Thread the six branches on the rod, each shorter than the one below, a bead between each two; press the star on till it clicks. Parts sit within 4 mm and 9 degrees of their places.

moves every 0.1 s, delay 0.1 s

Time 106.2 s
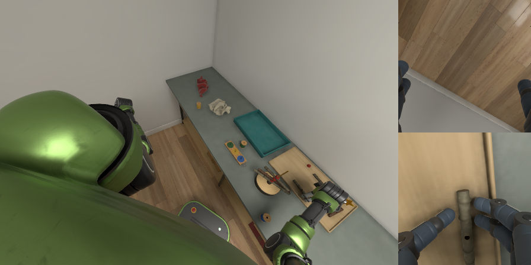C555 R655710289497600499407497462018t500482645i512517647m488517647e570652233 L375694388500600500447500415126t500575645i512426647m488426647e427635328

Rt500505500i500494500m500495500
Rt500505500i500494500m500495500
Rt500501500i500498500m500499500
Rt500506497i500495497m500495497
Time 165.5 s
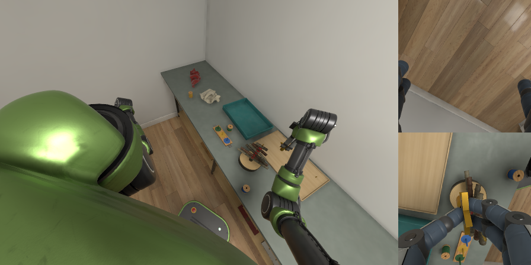C555 R600642338493599492435489425000t500492645i512510646m488509647e568640268 L375694388500600500447500415126t500575645i512426647m488426647e428635328

R443492512500492501500
R456497509
R470499506500496501500
R483500503
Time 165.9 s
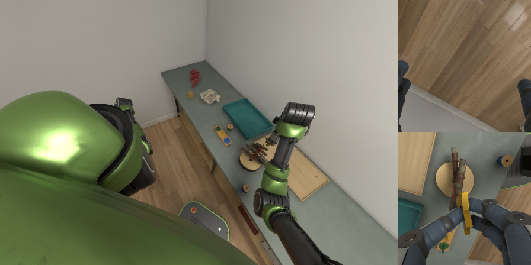C555 R583639342493599491441489420000t500492645i512510646m488509647e562639270 L376694388500600500447500415126t500575645i512426647m488426647e428635327

hold
hold
hold
hold
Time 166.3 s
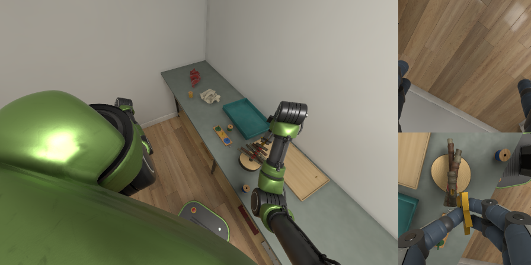C555 R580639343493599491443488419000t500492645i512510646m488509647e561639270 L376694388500600500447500415126t500575645i512426647m488426647e428636328

R505501501499500501500
R510502503499500502500
R512503504499500502500
R511504504499500502500
R507505502
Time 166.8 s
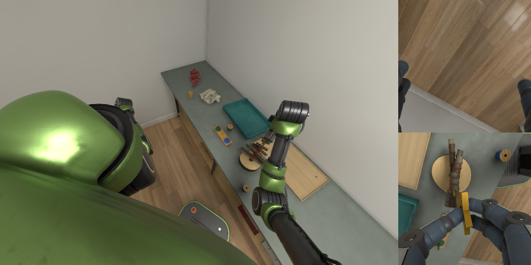C555 R583640344491599489443486419000t500492645i512510646m488509647e563638271 L376694388500600500447500415126t500575645i512426647m488426647e428635328

R504507500
R502509499
R501510498
R500508498
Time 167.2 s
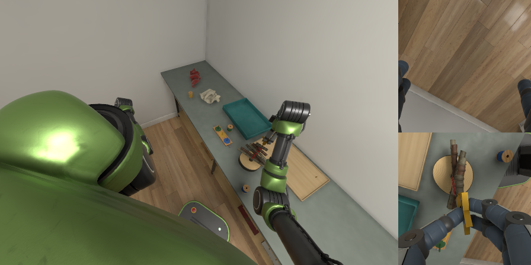C555 R584643345490599489443485419000t500492645i512510646m488509647e563639271 L376694388500600500447500415126t500575645i512426647m488426647e428635327

hold
hold
hold
hold
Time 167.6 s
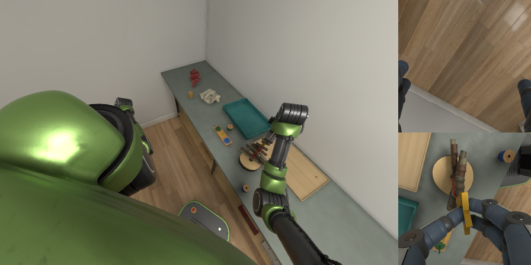C555 R584644345490599489443485419000t500492645i512510646m488509647e563639270 L376694388500600500447500415126t500575645i512426647m488426647e428635328

R501505499t500525485i500476488
R501511499
R501517498
R500519498
R500522498
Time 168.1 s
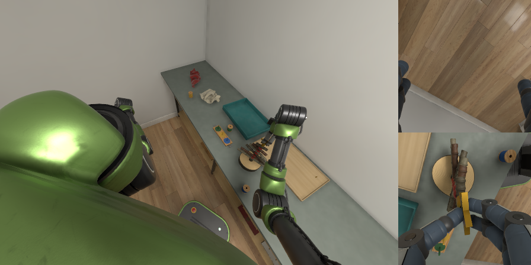C555 R584647345491599490443486419000t500492644i512510646m488509646e563640269 L376694388500600500447500415126t500575645i512426647m488426647e428635328

R500527498t500527483i500477488m500477488
R500531498
R500533498
R499531496t500523488
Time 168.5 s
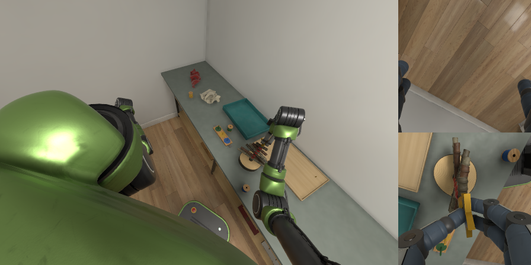C555 R585650347491599490443487419000t500496641i512513647m488512647e563641268 L376694388500600500447500415126t500575645i512426647m488426647e429635329

hold
hold
hold
hold
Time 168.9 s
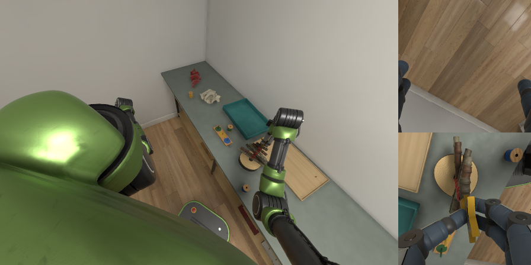C555 R585650347491599491443487419000t500497640i512514647m488513647e563641269 L376694389500600500447500415126t500575645i512426647m488426647e429635329

R498515495
R498507495
R498501495
R499497495
R499496495
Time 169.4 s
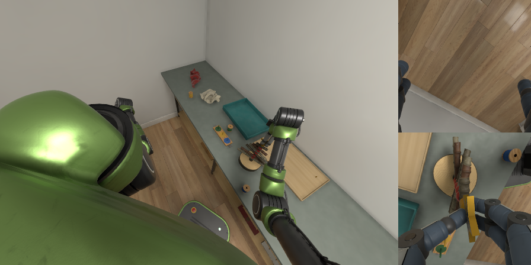C555 R584649345490599489443486419000t500496642i512513647m488513647e563641268 L376694388500600500447500415126t500575645i512426647m488426647e428635328

hold
hold
hold
hold
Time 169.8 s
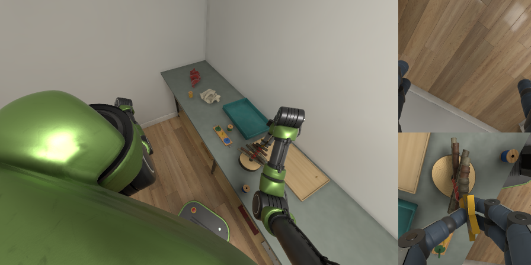C555 R584649345490599489443485419000t500496642i512514648m488513648e562641268 L376694388500600500447500415126t500575645i512426647m488426647e428636328

hold
R500506499
R500514499
R500523498
R499531497
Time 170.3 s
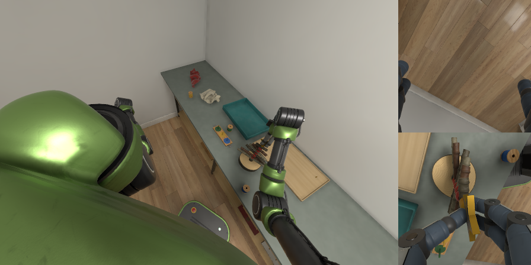C555 R584650345491599490443486419000t500497642i512514648m488513648e563641267 L376694388500600500447500415126t500575645i512426647m488426647e428635328

R499536495
R498540495
R498540494
hold
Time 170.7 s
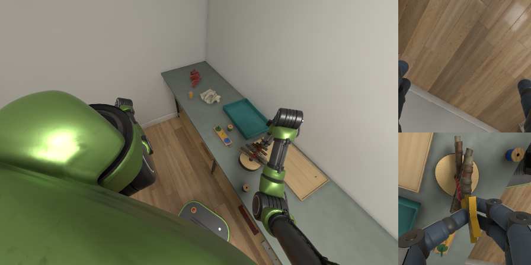C555 R586651348491599492443488419000t500499639i512516648m488515648e564641269 L376694389500600500447500415126t500575645i512426647m488426647e429635329

R503502502500500500500
Rt500518491m500470486
hold
hold
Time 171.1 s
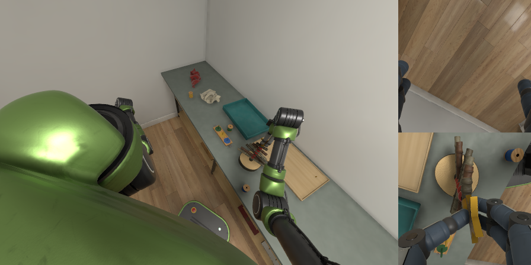C555 R585650347491599491443487419000t500499640i512516648m488516648e563641269 L376694388500600500447500415126t500575645i512426647m488426647e428635329

hold
R500503499
R500502498
hold
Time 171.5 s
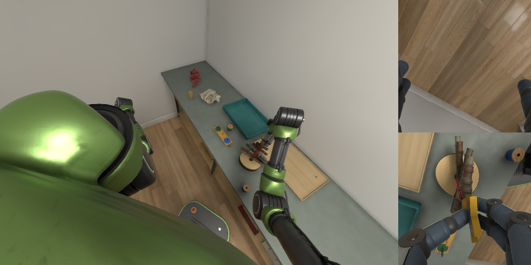C555 R585650347491599491443488419000t500499640i512516648m488515648e563641268 L376694388500600500447500415126t500575645i512426647m488426647e428635328

R500500498t500519488
hold
R500499498
R499497496
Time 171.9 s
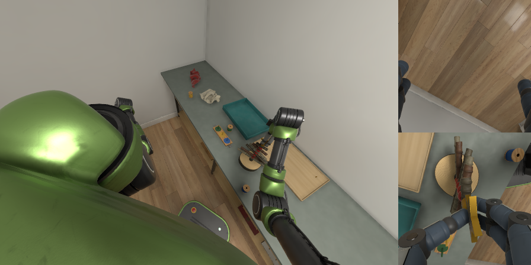C555 R585650347491599491443488419000t500499640i512516648m488515648e563641268 L376694388500600500447500415126t500575645i512426647m488426647e428635328

R498495494499500500500
R497494493
R497493494499500501500
R498493495
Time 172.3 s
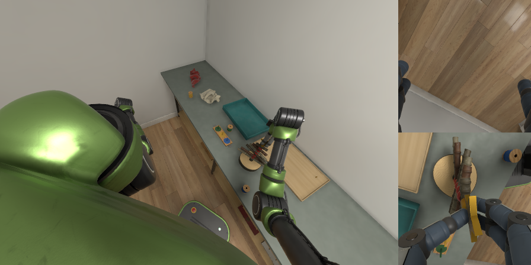C555 R584649345491599490443486419000t500498641i512515648m488515648e562641267 L375694388500600500447500415126t500575645i512426647m488426647e428635327

hold
hold
hold
hold
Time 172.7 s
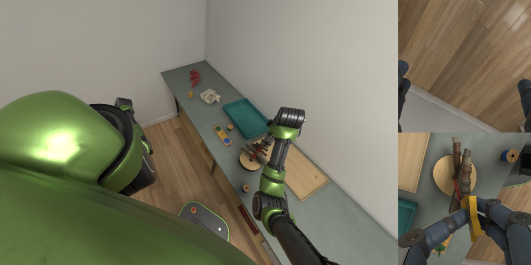C555 R584648345490599490443486419000t500498641i512515648m488515648e562641267 L375694388500600500447500415126t500575645i512426647m488426647e428635327

hold
hold
hold
hold
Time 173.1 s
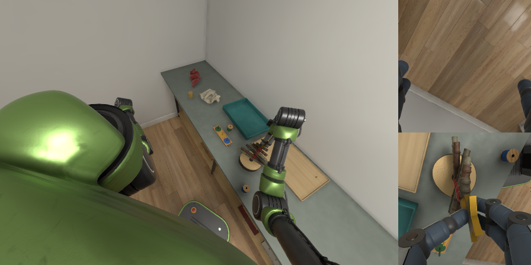C555 R584649345490599490443486419000t500498641i512515648m488515648e562641267 L375694388500600500447500415126t500575645i512426647m488426647e428635327

R500500498t500517490i500476489m500475489
R501501498t500507496i500489496m500489496
R501501498t500499500i500501500m500501500
R503499497t500498500i500502500m500502500
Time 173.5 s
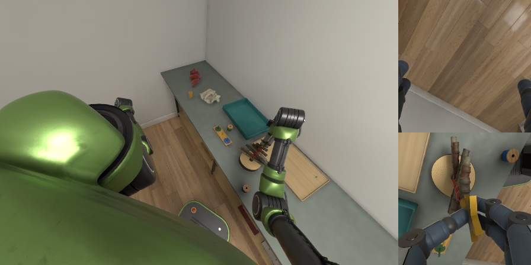C555 R584649344490599490443486419002t500497641i512516649m488515649e562641267 L375694388500600500447500415126t500575645i512426647m488426647e428635327

R508495493t500498500i500503500m500503500
R513493488t500497499i500504499m500504499
R519489481t500487502i500508499m500508499
R522487474502501499500t500490503i500500499m500501499
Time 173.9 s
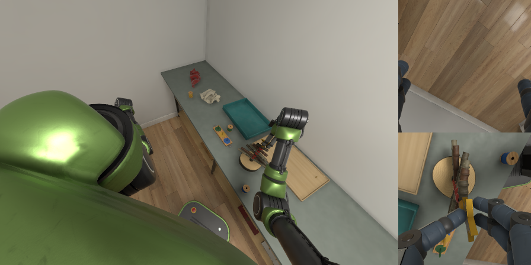C555 R588647341490599490443486419017t500487642i512521648m488521648e564641266 L376694388500600500447500415126t500575645i512426647m488426647e428635327

R520486465505501497500t500480503i500506499m500507499
R514486456510501495500t500479502i500512499m500512499
R506487447514500494500t500484501i500512499
R500488442516500493500
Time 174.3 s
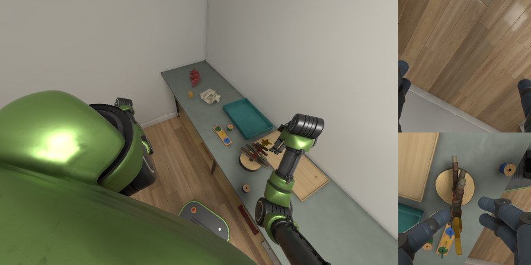C555 R592643331494600498442495419044t500468645i512530647m488530647e564646258 L375694388500600500447500415126t500575645i512426647m488426647e428635327

R496489441517500492500
R495490444516500492500
R495492455514500494500
R497494467510500496500
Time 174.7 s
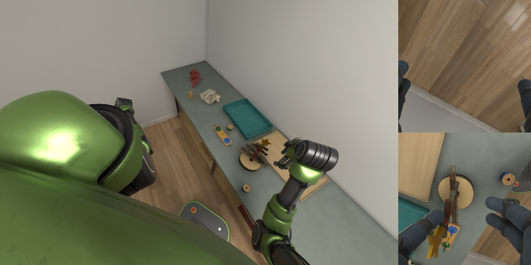C555 R591640314503598518442516420050t500466645i512533647m488533647e559653239 L376694388500600500447500415126t500575645i512426647m488426647e428635328

hold
R500498490
R500499496501500499500
hold
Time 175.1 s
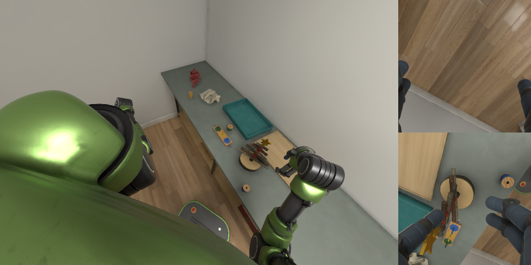C555 R591639311504598521442519421050t500466645i512533647m488533647e557654234 L376694388500600500447500415126t500575645i512426647m488426647e428635328

hold
L500499498
hold
hold
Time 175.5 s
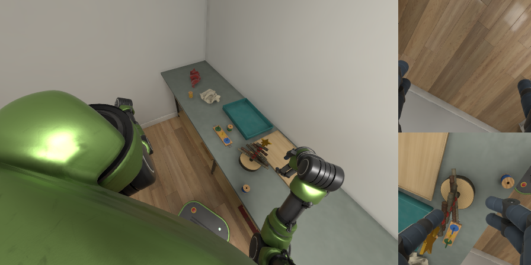C555 R591639311505598521443520421050t500466645i512533647m488533647e556654233 L376694388500600500447500415126t500575645i512426647m488426647e428635328

hold
hold
hold
hold
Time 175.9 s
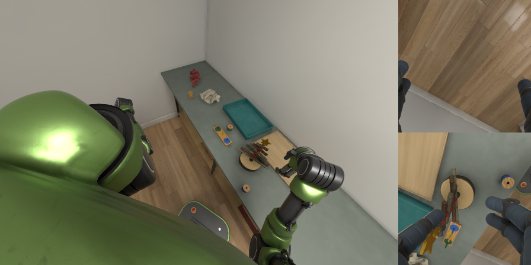C555 R591639311505598521443520421050t500466645i512533647m488533647e556654233 L376694388500600500447500415126t500575645i512426647m488426647e428635328

hold
hold
hold
hold
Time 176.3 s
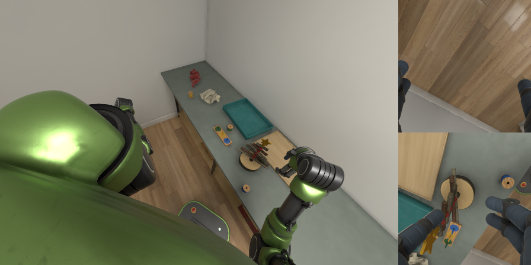C555 R591639311505598521443520421050t500466645i512533647m488533647e556654233 L376694388500600500447500415126t500575645i512426647m488426647e428635328

done
